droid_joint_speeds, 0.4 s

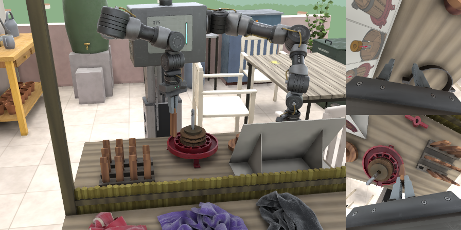R joints 102 7 -109 116 -69 4 -9, 415 -58 258, 0 -1 -100, 45 -89 0, 8. L joints 79 56 -122 87 -48 -4 -142, 455 480 50, 0 0 -100, -99 -12 0, 48. Torso joints 868. Base. Camera 1662 -349 802, -89 21 -41, 23 97 -2

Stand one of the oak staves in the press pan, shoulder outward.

[0.13, -0.24, 0.09, -0.22, -0.01, 0.22, 0.76, 1.00, 0.00, 0.00, 0.00, 0.00, 0.00, 0.00, 0.00, 0.56, 0.001, 0.000, 0.000, 0.000]
